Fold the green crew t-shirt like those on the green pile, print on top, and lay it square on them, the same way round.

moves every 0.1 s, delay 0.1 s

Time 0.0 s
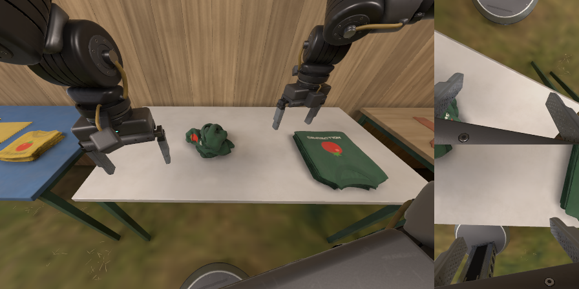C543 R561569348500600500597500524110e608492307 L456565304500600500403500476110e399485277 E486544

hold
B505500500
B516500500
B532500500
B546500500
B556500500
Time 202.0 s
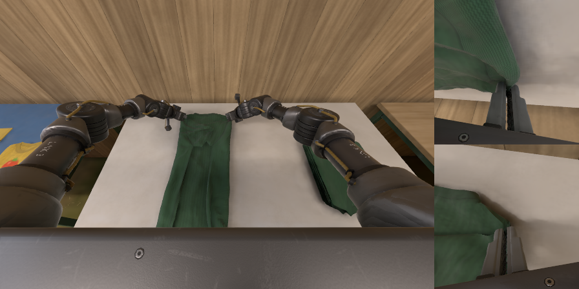C555 R519655413459573555582502557004e578582326 L452655415541572556419501558005e403575325 E500555

R500486497507482505500 L500487496507518494500
R499486495507482506500e519495498 L500486495507518494500
R500486495507482506500 L500486494507518495500
R499486494509482504500 L499486494509518496500
R499487493509483503500 L500486494510517497500
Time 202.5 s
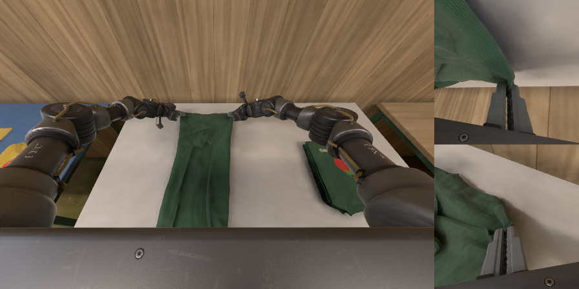C555 R518649411439562549563499578004e587580324 L452649412561562549438499579005e397574323 E500555

R498487491510483502500 L499488492510517498500
R499487491510483501500 L499487490510517499500
R500487489511483501500 L499487489510517499500
R499486488510484501500 L500487488510517499500
R500488487510484501500 L499487487511517499500
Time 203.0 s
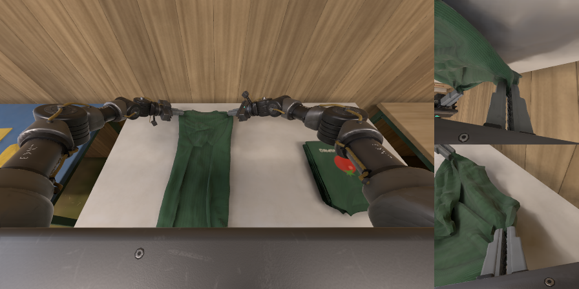C555 R518642405425553540538485591004e593579323 L451642407576553539463485592005e393574321 E500555

R499487486511483501500 L499487486511517499500
R499489485511483501500 L499489484510517499500
R499489484510483501500 L499490484510517500500
R499491483510483501500 L499490483511517500500
R500491483511483501500 L499491483511516499500
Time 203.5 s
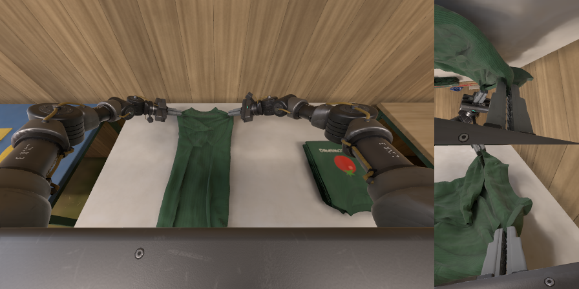C555 R517636398415546525511468594004e596576323 L451637400585546524491468594004e391572320 E500555

R499493482512485500500 L500493482512515500500
R499494482514486499500 L499495482514514501500
R499495481515487499500 L499494481515513502500
R500495481515488498500 L499494481515512502500
R499494480515488498500 L499494480515512502500
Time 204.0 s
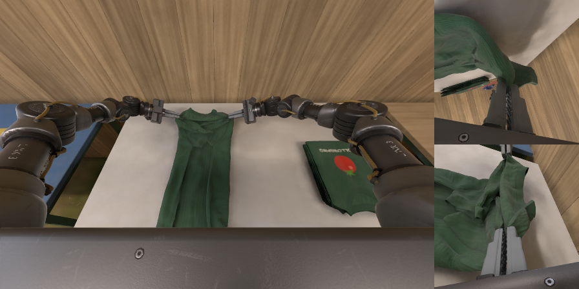C555 R516634389411543515488447584004e600573322 L450633391589543514513447584004e386569319 E500555

R500494479515488498500e511487499 L499496478515513502500
R499495477515487499500e510487499 L499496477516513502500
R499496477516488498500 L499496477516512502500
R499497475516488498500 L499496476515512502500
R499496474515488498500 L499496474515512502500
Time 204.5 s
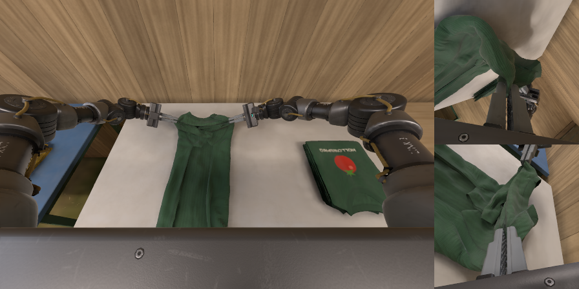C555 R516631378410543508470427562004e606566321 L450631380590543507530427562004e380562316 E500555

R500497473515487498500 L499497473515513502500
R499497473515487499500 L499497472515513502500e486487491
R498498472515488499500 L499498471515513502500e487489491
R499499470515488498500 L498499470515512502500e485488489
R498499467515488498500 L498500468515512502500e486489489
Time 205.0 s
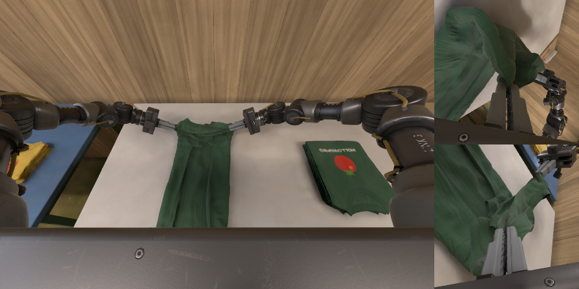C555 R515630364411545500457416533004e610561320 L449631365589545499543416532004e374556312 E500555

R499499466513489498500 L499499466514511502500e483491486
R499501461510491497500e512493494 L498501461511510503500e481493483
R499502458508492497500e514496492 L498502458508508504500e478495477
R498502455507493497500e514499491 L498503456506506503500e478499476
R498505454506494497500e514505490 L498505454506506503500e478504475
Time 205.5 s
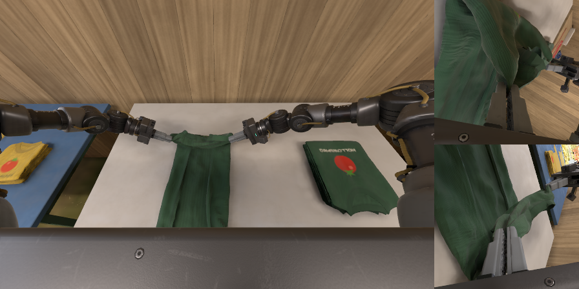C555 R514631344414550495450414510004e616557316 L448631346586550494551414510004e364553303 E500555

R498505455505495497500 L497506455506506503500e479508474
R498506455505495498500 L497506455505506503500e481506474
R498506455505495498500 L497506455505505502500e482506473
R497506457504495498500e507509493 L498505457505505502500e484505476
R498505464503496498500e509512492 L498505464504504502500
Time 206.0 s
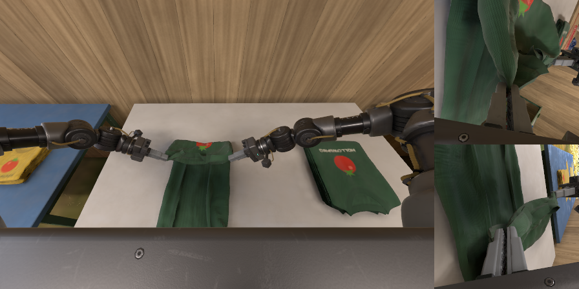C555 R513634322416554492446416498004e621560313 L446635324583555492554416497004e354557290 E500555

R499504474503497498500e506511494 L499504474502503502500
R500501487 L500502486501502501500
hold
hold
hold
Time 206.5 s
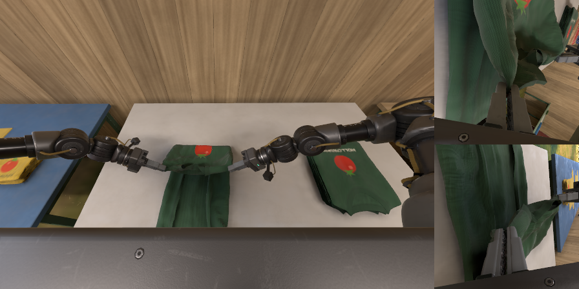C555 R512635315418556492444417495004e623562311 L446635317582556491556417494004e352557286 E500555

hold
hold
hold
hold
hold
L500500500
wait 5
R500501495503498501500 L499500495503502500500
R500501490506496501500 L499501490507504499500
